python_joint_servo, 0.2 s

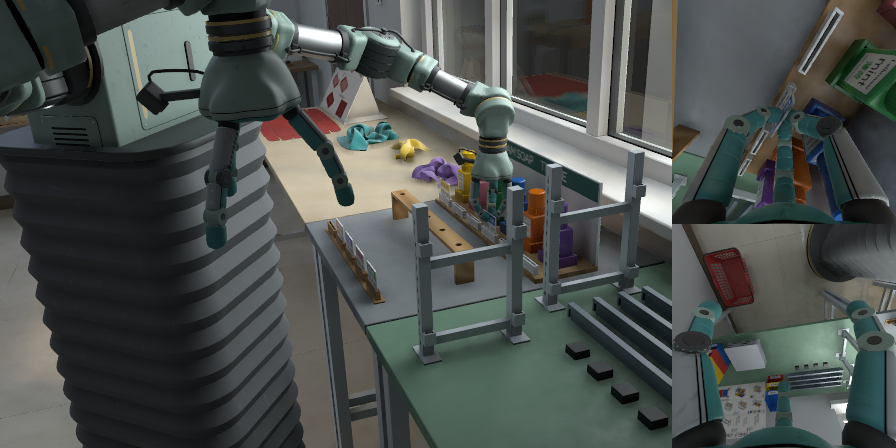R joints 98 55 -79 113 -126 131 101, 437 -284 400, 0 0 -100, 0 100 0, 142, tips 0 -82 147, 71 41 147, -71 41 147. L joints 61 61 -89 57 -109 74 73, 459 568 57, -2 -1 -100, -15 99 -1, 1, tips 0 7 146, 10 -5 147, -7 -3 146. Torso joints 492. Base. Camera 792 -807 620, -43 82 -37, 90 43 -9
right.servo_j([1.718, 0.966, -1.386, 1.965, -2.207, 2.290, 1.769])
right.gripper.move(0.142)
right.move_thumb(0.000, -0.082, 0.147)
right.move_index(0.071, 0.041, 0.147)
right.move_middle(-0.071, 0.041, 0.147)
left.servo_j([1.058, 1.065, -1.546, 0.996, -1.898, 1.297, 1.272])
left.gripper.move(0.001)
left.move_thumb(0.000, 0.007, 0.146)
left.move_index(0.010, -0.005, 0.147)
left.move_middle(-0.007, -0.003, 0.146)
torso.move(0.492)
base.move(0.000, 0.000, 0.000)

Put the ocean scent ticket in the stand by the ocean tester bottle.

left.servo_j([1.058, 1.064, -1.546, 0.996, -1.897, 1.296, 1.272])
left.gripper.move(0.005)
left.move_thumb(0.000, 0.010, 0.146)
left.move_index(0.012, -0.006, 0.147)
left.move_middle(-0.009, -0.004, 0.146)
